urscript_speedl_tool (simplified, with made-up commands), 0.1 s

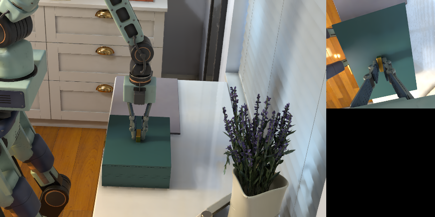R -27 908 1391, 0 100 0, 100 0 0, 13. Base. Camera 1015, 3 51 86, 100 -5 0

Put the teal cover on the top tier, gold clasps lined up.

speedl(in_tool([0.000, 0.000, 0.010, 0.00, 0.00, 0.00]), a=5)
rq_move(200)
set_base([0.000, 0.000, 0.00])
